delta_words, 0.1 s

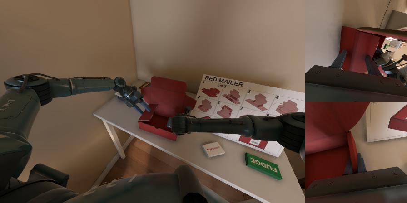R 151 482 352, 23 80 56, 92 0 -38, 9. L -44 429 417, 64 73 -23, 67 -68 -30, 58. Base. Camera 508, 0 65 76, 100 0 0

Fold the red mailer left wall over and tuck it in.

R left 2 down 6 away 1 tipaway 2 tipright 1 close 9 L right 3 down 9 tipaway 7 tipleft 4 close 5 B500500500
